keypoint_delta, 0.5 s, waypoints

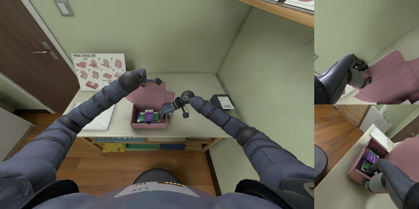R 59 616 368, -1 100 0, -100 -1 3, 6, tips 15 34 125, 21 55 125, 4 56 125, -12 55 122, -28 55 110. L -76 398 468, 2 94 34, -4 34 -94, 14, tips 15 -32 125, 21 -61 126, 4 -61 125, -12 -61 122, -27 -63 109. Base. Head 0 52. Camera 1449, 0 79 62, 100 0 0

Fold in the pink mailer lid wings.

R500500500494500500507500500t504533486i499486494m500494497r501494498l501496499 L500500500501495513500504487t500494500i500511500m500511500r500510500l500504499 B500500500 E500500
